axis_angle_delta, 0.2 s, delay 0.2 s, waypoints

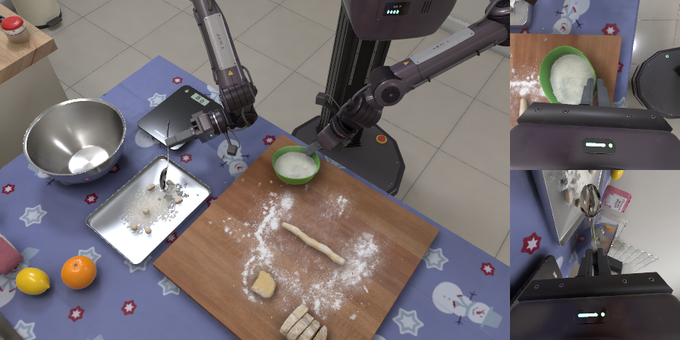R 324 -647 91, 23 -95 -20, 46 -7 89, 9. L 375 -277 75, -16 -49 -86, -72 65 -24, 5. Camera 1078 -507 1019, -57 6 -82, 11 99 0

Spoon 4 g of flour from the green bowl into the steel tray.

right position: 0.3 0.6 0.2; rotation: -0.97 0.25 0.00 7.4; gripper: 0.7
left position: 0.0 0.0 0.0; rotation: 0.57 -0.82 0.08 0.4; gripper: 0.5
